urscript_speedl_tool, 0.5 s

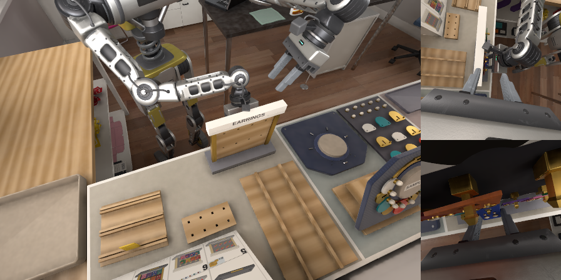R 106 592 420, 14 90 -41, -94 0 -33, 42. L 175 366 438, -49 87 -11, -21 0 98, 45. Base. Camera 1491, -2 83 55, 100 3 0

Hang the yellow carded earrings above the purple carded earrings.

speedl(in_tool([0.001, 0.000, -0.005, 0.00, 0.00, 0.00]), a=5) # right
rq_move(133) # right
speedl(in_tool([0.000, 0.000, 0.000, 0.00, 0.00, 0.00]), a=5) # left
rq_move(152) # left
set_base([0.000, 0.000, 0.000])
